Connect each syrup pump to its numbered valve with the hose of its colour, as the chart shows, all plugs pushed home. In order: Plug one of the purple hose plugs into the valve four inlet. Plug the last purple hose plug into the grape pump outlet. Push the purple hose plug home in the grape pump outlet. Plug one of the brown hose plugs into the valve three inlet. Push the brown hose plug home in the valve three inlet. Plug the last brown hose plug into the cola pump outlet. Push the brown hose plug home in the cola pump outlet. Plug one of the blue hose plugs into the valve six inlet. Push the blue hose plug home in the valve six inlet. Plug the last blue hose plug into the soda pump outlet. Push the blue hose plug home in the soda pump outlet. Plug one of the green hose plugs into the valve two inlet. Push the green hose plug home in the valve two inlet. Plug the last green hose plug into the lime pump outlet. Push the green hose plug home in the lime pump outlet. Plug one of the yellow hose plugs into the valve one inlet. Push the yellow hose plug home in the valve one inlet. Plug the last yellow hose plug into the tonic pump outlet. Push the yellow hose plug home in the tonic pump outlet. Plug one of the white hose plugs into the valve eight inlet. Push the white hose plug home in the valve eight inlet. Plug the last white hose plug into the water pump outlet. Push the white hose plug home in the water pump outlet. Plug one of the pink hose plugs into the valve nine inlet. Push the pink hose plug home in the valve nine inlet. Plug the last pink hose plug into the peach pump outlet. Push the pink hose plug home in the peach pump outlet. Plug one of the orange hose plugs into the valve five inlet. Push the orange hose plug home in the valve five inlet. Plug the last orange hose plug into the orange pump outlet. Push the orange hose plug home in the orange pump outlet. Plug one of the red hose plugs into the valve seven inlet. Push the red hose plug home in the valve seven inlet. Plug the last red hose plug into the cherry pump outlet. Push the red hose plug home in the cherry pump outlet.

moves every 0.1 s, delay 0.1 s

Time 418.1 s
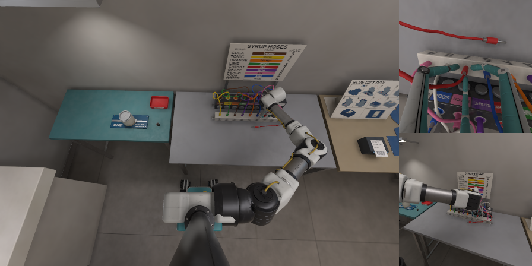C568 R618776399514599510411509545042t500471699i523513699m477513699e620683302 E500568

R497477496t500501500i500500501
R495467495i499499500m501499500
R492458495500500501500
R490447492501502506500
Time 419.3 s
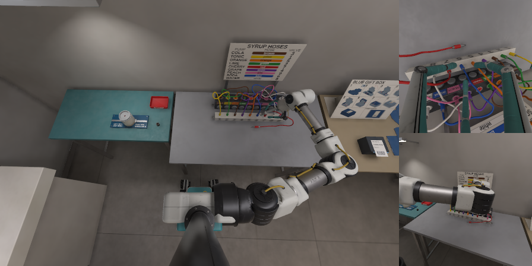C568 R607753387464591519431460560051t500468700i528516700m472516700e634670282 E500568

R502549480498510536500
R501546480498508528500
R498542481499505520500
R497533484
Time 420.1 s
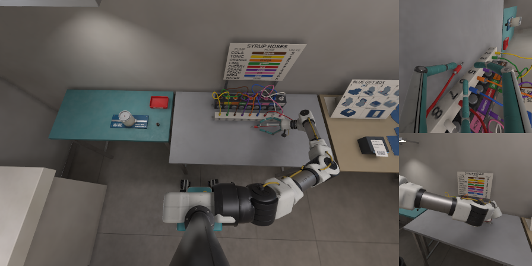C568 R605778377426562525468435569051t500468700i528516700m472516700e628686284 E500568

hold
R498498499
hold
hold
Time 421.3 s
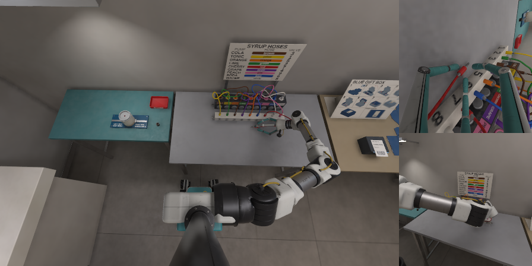C568 R604784379434571525462440571036t500476700i521513699m479512700e629686283 E500568

R501507502t500505500i496498500m505497500
Rt500505500i496498500m504497500
R500501499t500504500i496498500m505497500
R499501500t500504500i496498500m505497500
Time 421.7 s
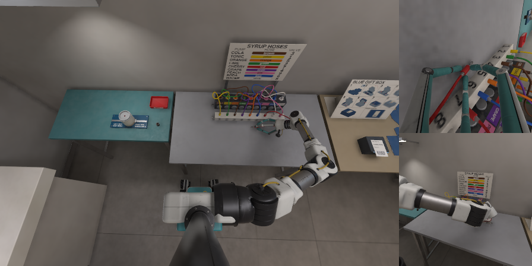C568 R604787380436572525462441571022t500483699i516509699m485508700e628687284 E500568

Rt500504500i496498500m505497500
Rt500504500i496498500m505497500
Rt500501499i496497498m504498498
Rt500507497i489493495m511494495
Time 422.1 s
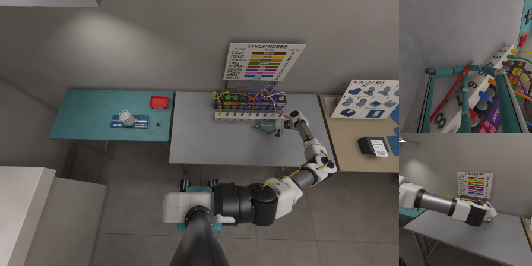C568 R604788380436572525462441571015t500487699i514508700m489506700e628688284 E500568

Rt500512495i483490493m517490492
Rt500509497i488493496m512493495
hold
hold
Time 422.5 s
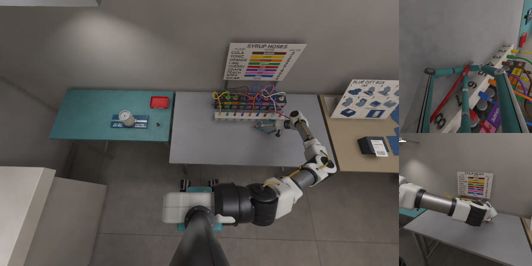C568 R604788380436572525462441571013t500488698i513507699m490506699e628688285 E500568

hold
R499496498
R498493497e501496502
R497487498
R496479500
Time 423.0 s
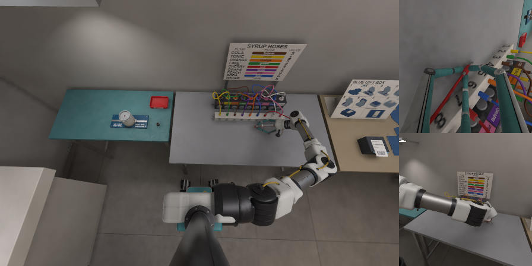C568 R604787380436572525462441571013t500488698i513507699m490506699e628687284 E500568

R495470503501500498500
R494460505502499496500
R492449505503499492500
R489439504503499489500
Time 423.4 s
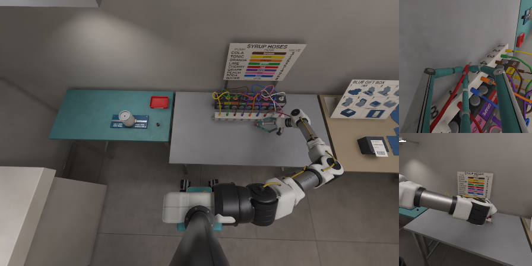C568 R603777381438574526460441570012t500488698i512507699m490506699e632680280 E500568

R487432501504498485500
R485428500505498483500
R484426499505497480500
R483425499505497479500
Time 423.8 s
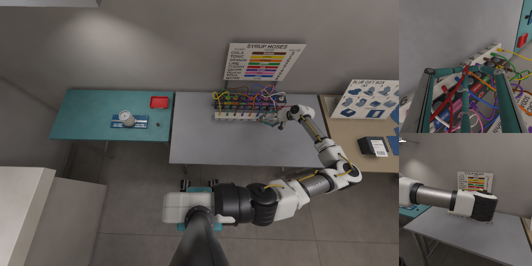C568 R601759382449581528450445567012t500488698i512507699m490506699e636670274 E500568

R483425499505496477500
R483425500504496476500
R482426503504496475500e498490513
R482429510503495474500t500509497m512492495e493496528
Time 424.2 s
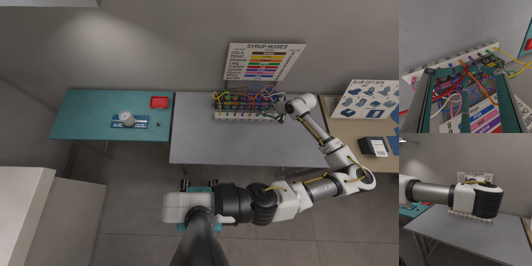C568 R597735383469590531435456562012t500488698i512507699m490506699e639663270 E500568

R482440526502495473500t500510497i487492495m514491494e484504550
R483452543501495473500t500509497i489493495m512492495
R483465557500496473500t500510497i488492495m514491494
R483474565499496474500t500512496i486491494m516491493
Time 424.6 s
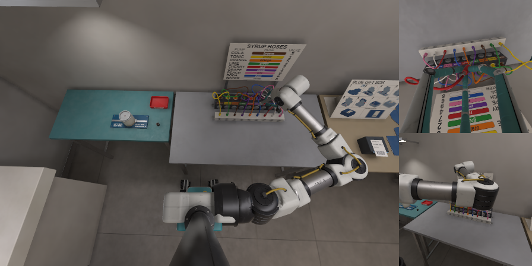C568 R593715390495594533421476557012t500488698i511507699m490505699e634663285 E500568

R483480567499496475500t500513496i486490494m517491493
R484486567498496476500
R486504560498496477500e446500560
R488525551498496478500e452504546
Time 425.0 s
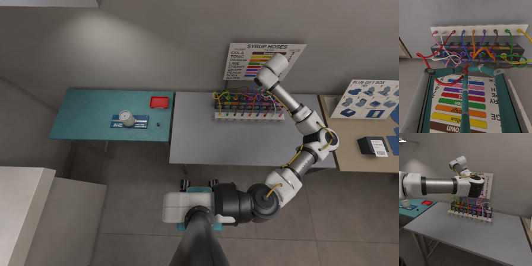C568 R590707414523592531415503553011t500488699i511507698m490505699e613665316 E500568

R492547532498497481500
R495561516498497484500
R498569504499498489500
R499568500t500508497i492493496m511494495
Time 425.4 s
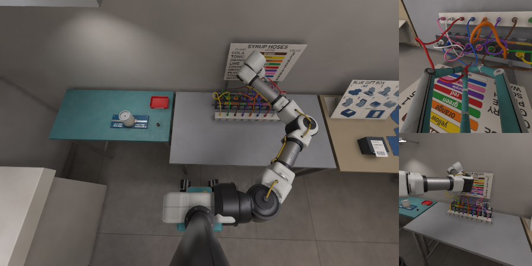C568 R589722425541587529416523549011t500488699i511507698m490505699e604670323 E500568

R499560499
R499551498i492492497
R499539498m511494496
R499529498i489494496m512494496
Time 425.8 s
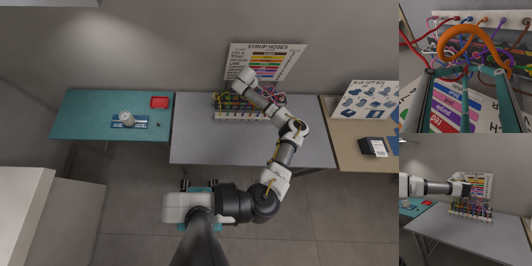C568 R589740425543585529417526549012t500488698i512506698m490505698e602677323 E500568

R498517498
hold
R498502499500500499500
hold
